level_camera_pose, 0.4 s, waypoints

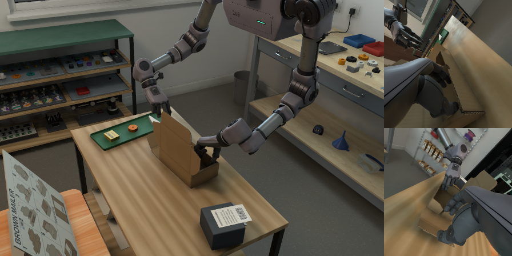R -90 833 1360, 9 99 -12, 58 -15 -80, 45, tips 15 17 124, 23 76 125, 5 77 125, -11 40 66, -27 37 60. L 89 909 1162, -28 94 -19, 64 3 -77, 43, tips 15 -18 124, 23 -76 125, 5 -76 125, -11 -41 66, -27 -38 59. Base. Camera 1742, 2 54 84, 100 -4 0
R477708590509599488558485420045t500500500i500500500m500500500r500500500l500500500 L522727541472594481564503423043t500500500i500500500m500500500r500500500l500500500 B500500500

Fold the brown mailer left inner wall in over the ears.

R469714601512598484557480421045r500500499 L522739541472594481564504423044i500501500
